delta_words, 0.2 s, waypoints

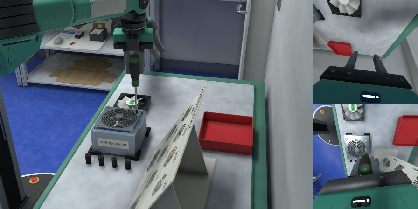R -67 521 1072, 1 100 0, 100 -1 -2, 29. L 6 593 1361, 54 82 -17, 30 0 95, 50. Base. Camera 795, 0 52 86, 100 0 0

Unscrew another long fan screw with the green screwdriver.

R left 2 up 1 near 8 cw 24 close 29 L right 0 B500500500
